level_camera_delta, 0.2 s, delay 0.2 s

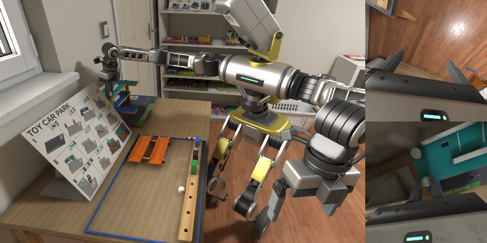R -358 432 996, -20 98 6, 27 0 96, 20. L 244 372 278, 0 100 0, 99 0 11, 110. Base. Camera 613, 1 51 86, 100 -2 0

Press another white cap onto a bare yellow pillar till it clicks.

R500510500500500500480 L500500500 B500500500
